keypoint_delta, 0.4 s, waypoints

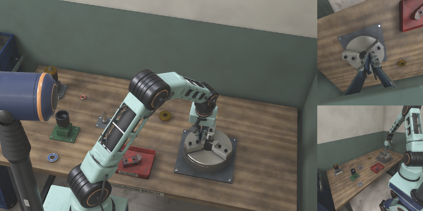R 211 1421 1205, 4 98 17, -97 0 23, 5. Base. Camera 1592, 2 72 69, 100 -3 0

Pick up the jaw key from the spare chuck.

R493502513496497509506497507 B500500500
